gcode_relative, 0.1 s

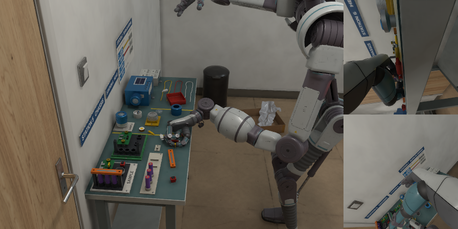R 604 25 1372, 46 73 -51, 70 -65 -30, 119, tips 21 -14 152, 30 130 154, 6 130 155. L 642 278 811, 7 90 -43, -98 -1 -17, 0, tips 24 -46 133, 28 -67 135, 9 -54 82. Base. Camera 504 1614 1807, 10 -85 -52, -99 -11 -1

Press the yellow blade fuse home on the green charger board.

T2 G91 G1 X-0.1 Y0.0 Z4.7
